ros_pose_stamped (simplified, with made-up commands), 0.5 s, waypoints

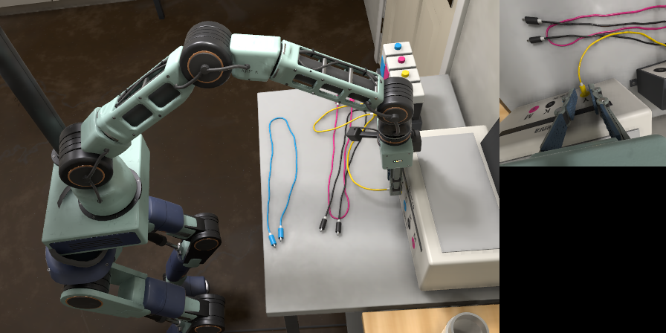R 680 -48 882, 10 0 -99, 12 99 1, 30. Camera 413 -670 1902, -5 58 -82, 99 -9 -12
pose: {position: {x: 0.6800, y: -0.0476, z: 0.8818}, orientation: {x: 0.059, y: 0.997, z: 0.002, w: 0.051}}
gripper: {position: 0.0298}

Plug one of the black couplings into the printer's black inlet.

pose: {position: {x: 0.6380, y: -0.0600, z: 0.8933}, orientation: {x: 0.303, y: 0.952, z: -0.016, w: 0.051}}
